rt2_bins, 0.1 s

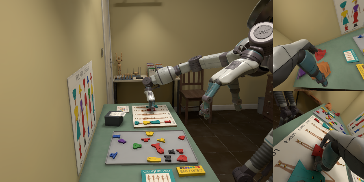R 647 -606 15, 0 3 -100, -1 100 3, 24, tips 23 28 133, 25 89 135, 9 55 79. L 498 416 402, 2 1 -100, -94 -35 -3, 119, tips 22 14 152, 30 -130 154, 6 -130 154. Base. Camera 783 1053 645, -1 -96 -26, -100 1 -2

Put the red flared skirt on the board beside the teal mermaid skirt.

0 128 128 128 128 128 128 237 128 127 128 128 128 128 128 128 128 128 128 128 128 128 128 0 128 128 128 128 128 128 128 128 128 128 128 128
